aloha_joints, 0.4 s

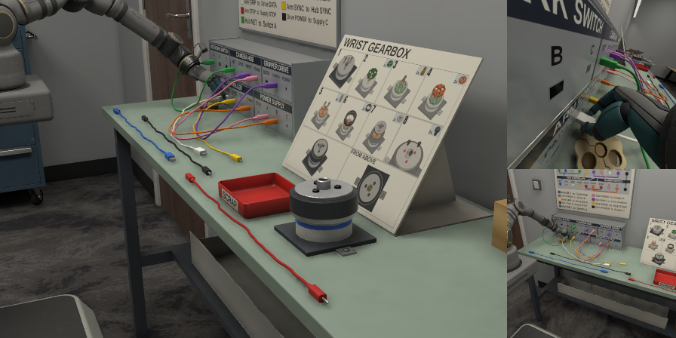R joints -30 70 -25 64 140 -44 -29, 661 24 841, 54 -6 -84, 1 -100 8, 4, tips 11 28 103, 13 51 106, 6 38 53. Torso joints 567. Base. Camera 23 -1840 1224, 35 89 -30, 93 -37 -4
[-0.526, 1.217, -0.434, 1.118, 2.440, -0.775, -0.509, 0.05, 0.011, 0.028, 0.103, 0.013, 0.051, 0.106, 0.006, 0.038, 0.053, 0.567, 0.000, 0.000, 0.000]

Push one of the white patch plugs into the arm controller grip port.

[-0.530, 1.211, -0.438, 1.134, 2.433, -0.756, -0.498, 0.00, 0.016, 0.056, 0.090, 0.020, 0.019, 0.088, 0.005, 0.038, 0.053, 0.567, 0.000, 0.000, 0.000]
